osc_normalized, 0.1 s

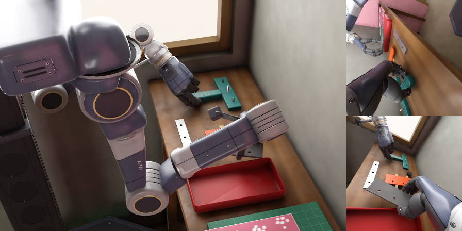R 393 -162 864, -13 13 -98, 57 82 3, 43, tips 13 20 124, 21 78 126, 3 78 127, -13 82 122, -30 70 110. L 399 114 822, 65 2 -76, 10 99 11, 26, tips 16 -25 124, 24 -67 125, 7 -66 126, -10 -43 56, -22 -42 51. Base. Camera -40 -807 1638, 28 70 -66, 92 -40 -3

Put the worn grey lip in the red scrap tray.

[-0.019, -0.049, -0.002, 0.000, -0.010, 0.062, 0.41, 0.000, 0.000, 0.000, 0.000, 0.000, 0.000, 0.000, 0.000, 0.000, 0.000, 0.000, 0.000, 0.000, 0.000, 0.000, 0.000, 0.000, 0.000, 0.000, 0.000, 0.000, 0.75, 0.000, 0.000, 0.000, 0.000, 0.000, 0.000, 0.000, 0.000, 0.000, 0.000, 0.000, 0.000, 0.000, 0.000, 0.000, 0.000, 0.000, 0.000]
